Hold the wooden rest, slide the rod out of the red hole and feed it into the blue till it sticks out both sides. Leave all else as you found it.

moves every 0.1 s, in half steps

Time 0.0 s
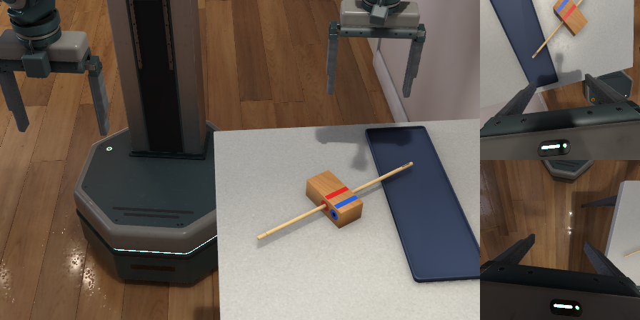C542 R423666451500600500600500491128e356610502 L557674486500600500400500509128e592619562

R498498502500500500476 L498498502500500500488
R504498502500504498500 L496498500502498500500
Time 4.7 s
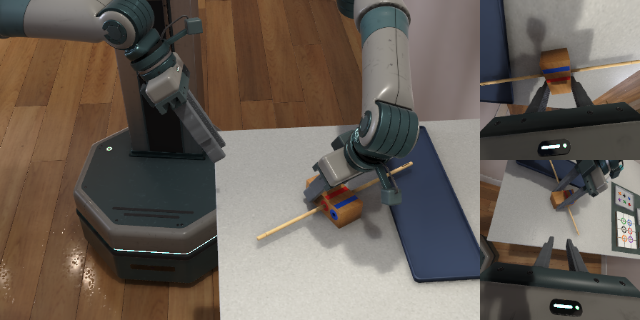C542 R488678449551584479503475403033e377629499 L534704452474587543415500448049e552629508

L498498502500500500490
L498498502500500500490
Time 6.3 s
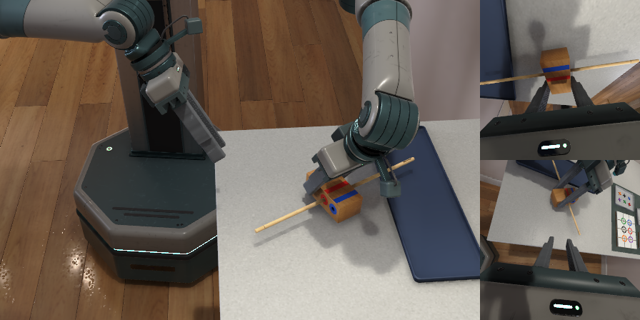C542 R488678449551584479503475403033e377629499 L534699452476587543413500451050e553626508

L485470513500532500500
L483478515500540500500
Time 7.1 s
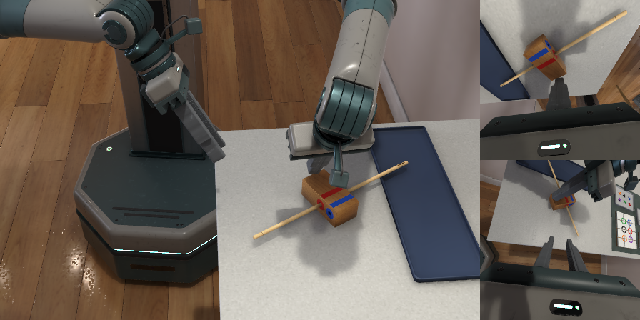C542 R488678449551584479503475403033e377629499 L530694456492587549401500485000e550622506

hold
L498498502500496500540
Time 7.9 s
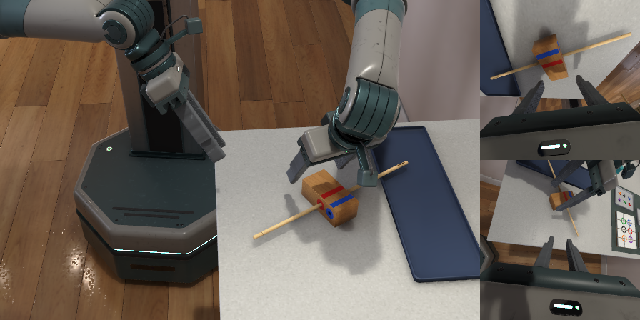C542 R488678449551584479503475403033e377629499 L531694455481587547407500463083e553623508

L504512494500466500500
L504524494500476500500
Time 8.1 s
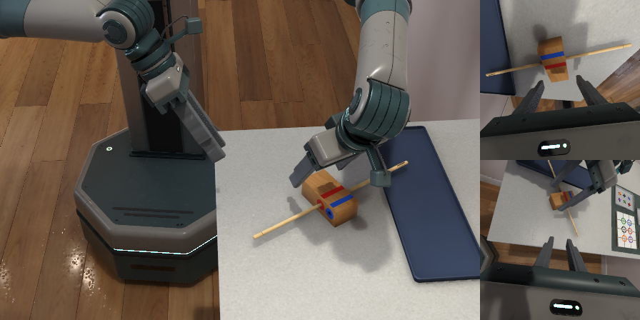C542 R488678449551584479503475403033e377629499 L531696454475586544413500451083e554624509

L504534494500486500500
L504538496
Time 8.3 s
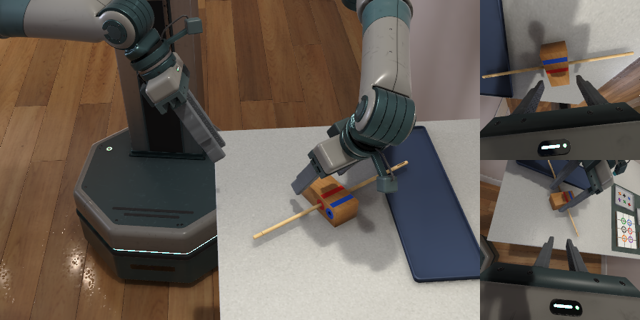C542 R488678449551584479503475403033e377629499 L532699453474586543415500448083e554626509

L500534496
L500526498
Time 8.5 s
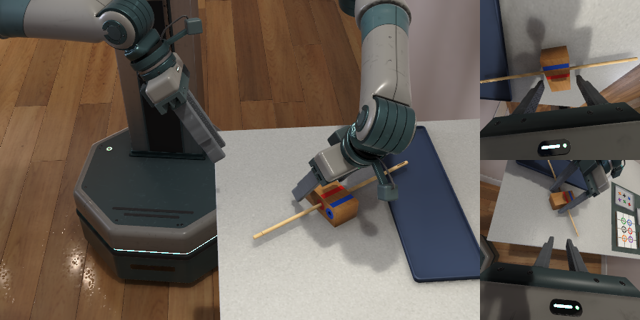C542 R488678449551584479503475403033e377629499 L532703452473586543415500447083e553628508

L498514500
L498506504
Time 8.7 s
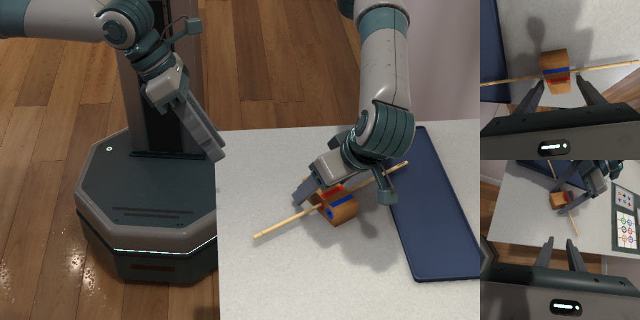C542 R488678449551584479503475403033e377629499 L532704452474586543415500448083e553629508

L498500504
hold
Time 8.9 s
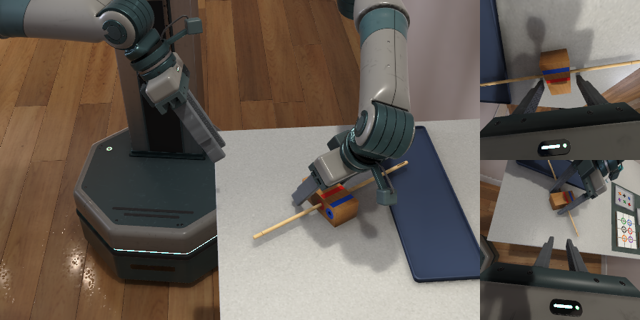C542 R488678449551584479503475403033e377629499 L532705452474586543415500448083e553630508

L498496502498498500460
L498496502498498500460
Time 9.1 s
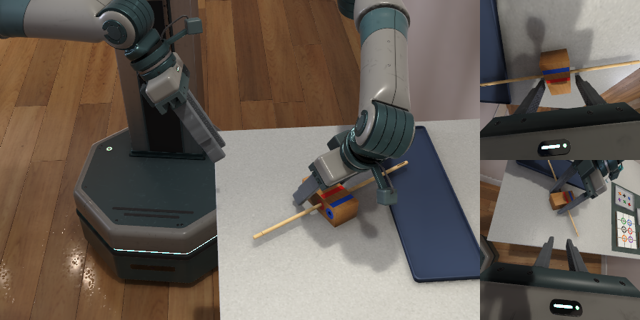C542 R488678449551584479503475403033e377629499 L532705452473587542415500447063e553630508

L500496504500500500460
L498498504500500500460
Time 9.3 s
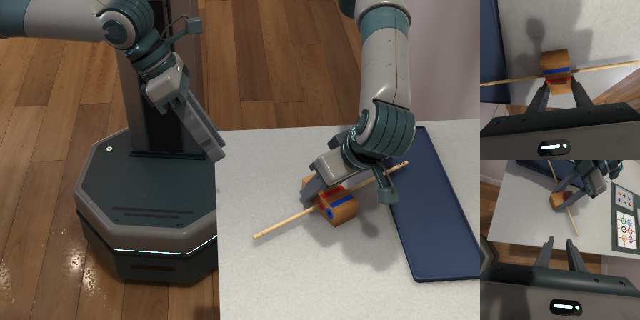C542 R488678449551584479503475403033e377629499 L532704452473587542415500447049e553630508

L498498504500500498490
L498498504500500498490e489498491
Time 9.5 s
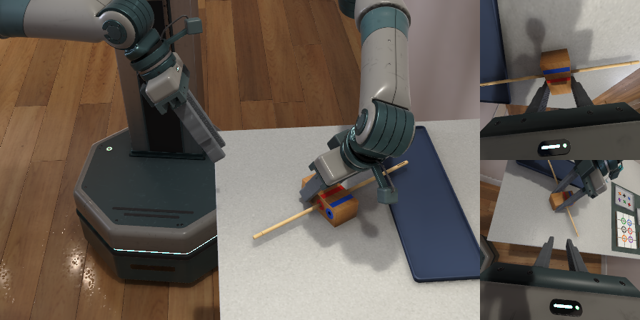C542 R488678449551584479503475403033e377629499 L532704452474587542415500447049e554629508

L498498504500500500490
hold
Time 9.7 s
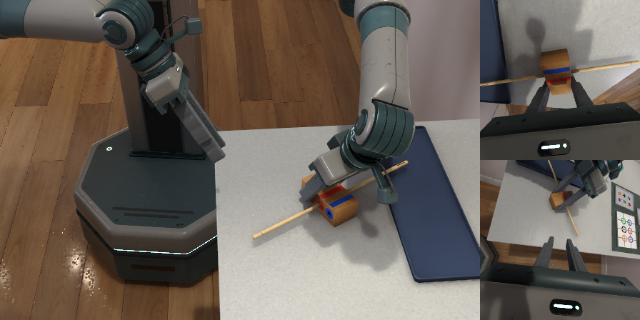C542 R488678449551584479503475403033e377629499 L532704452473587542415500447049e553629508

hold
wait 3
L498492502
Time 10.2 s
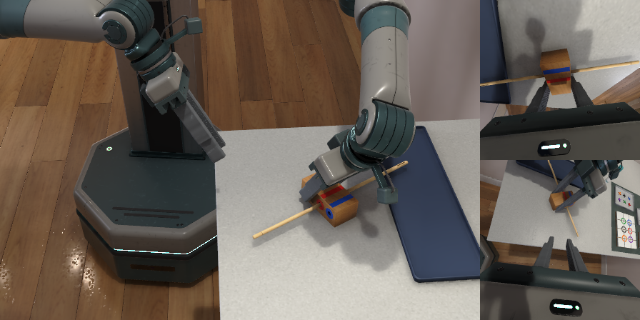C542 R488678449551584479503475403033e377629499 L532704452473587542415500447049e553629508

L498484502
L498472504500502500500
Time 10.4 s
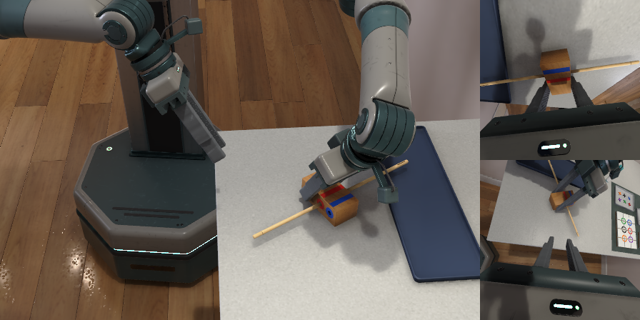C542 R488678449551584479503475403033e377629499 L532703452473587542415500447049e553628508

L498464506500506500500
L495460508500514500500
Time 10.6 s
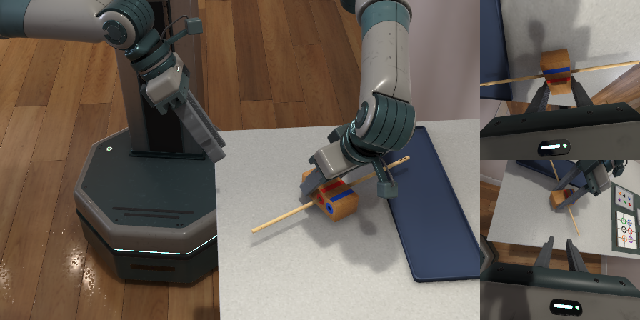C542 R488678449551584479503475403033e377629499 L532700453474587543414500449049e554627508

L491462509500524500500
L489468511500532500500
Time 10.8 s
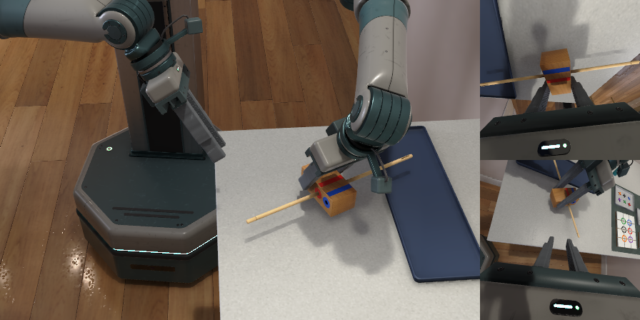C542 R488678449551584479503475403033e377629499 L532697453478587545410500456049e553626508

L487476513500538498500
L487482513500542498500
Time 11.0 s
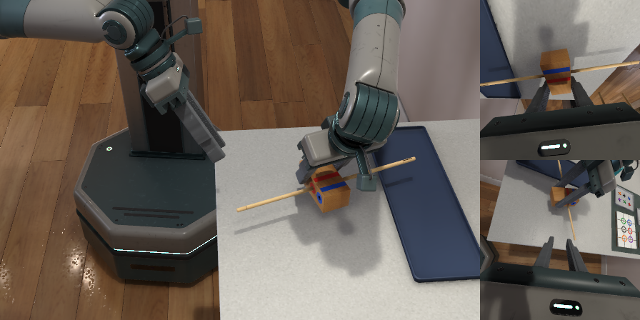C542 R488678449551584479503475403033e377629499 L531696454484587547406500467049e552624507

L489482513500544500500e473486482
L489484513500542500500
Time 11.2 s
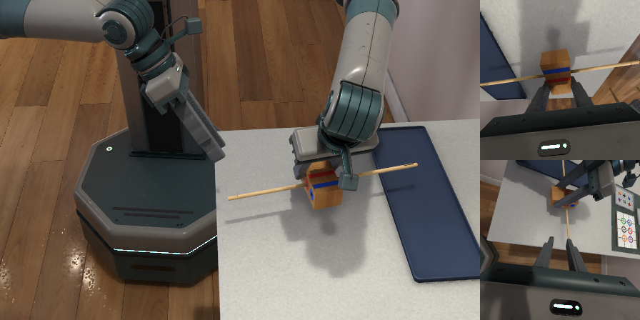C542 R488678449551584479503475403033e377629499 L530694455490587549402500481049e550623506

L489484511500536500500
L491490509500526500500
